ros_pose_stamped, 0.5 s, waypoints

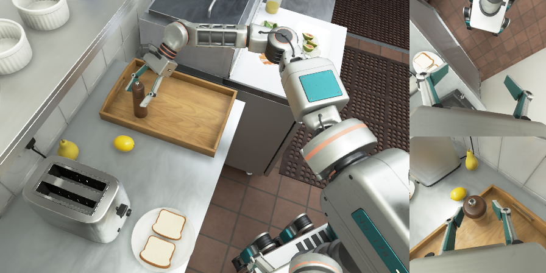R 468 -792 1025, 68 19 -71, 26 -97 0, 78. L 419 -27 1166, 0 0 -100, 0 100 0, 144. Camera 643 -72 1945, -30 -43 -85, -90 43 10
right_pose: {position: {x: 0.4681, y: -0.7923, z: 1.0246}, orientation: {x: -0.916, y: -0.121, z: -0.379, w: 0.051}}
right_gripper: {position: 0.0777}
left_pose: {position: {x: 0.4185, y: -0.0271, z: 1.1660}, orientation: {x: 0.001, y: -1.000, z: 0.001, w: 0.001}}
left_gripper: {position: 0.1440}

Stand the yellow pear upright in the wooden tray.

right_pose: {position: {x: 0.4784, y: -0.7858, z: 1.0953}, orientation: {x: -0.927, y: -0.063, z: -0.369, w: 0.026}}
right_gripper: {position: 0.0957}
left_pose: {position: {x: 0.4182, y: -0.0269, z: 1.1663}, orientation: {x: 0.001, y: -1.000, z: 0.001, w: 0.000}}
